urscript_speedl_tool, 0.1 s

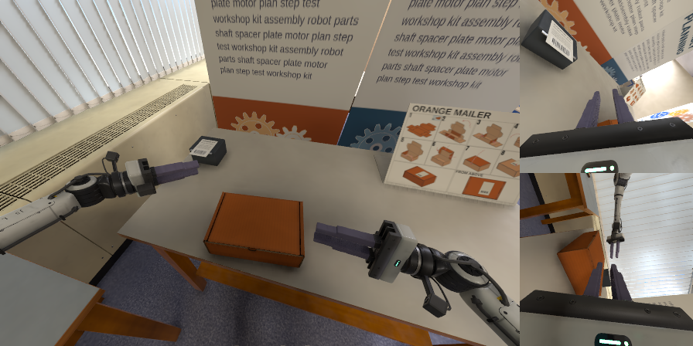R 144 392 198, -94 7 34, 5 -95 31, 20. L -212 376 413, 82 19 54, 35 -91 -21, 30. Base. Head 0 44. Camera 1312, 0 69 72, 100 0 0

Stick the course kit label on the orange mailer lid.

speedl(in_tool([0.000, 0.000, 0.000, 0.00, 0.00, 0.00]), a=5) # right
rq_move(216) # right
speedl(in_tool([0.126, -0.035, 0.007, 0.14, 0.28, -0.66]), a=5) # left
rq_move(195) # left
set_base([0.000, 0.000, 0.00])
set_head([0.00, 0.00])
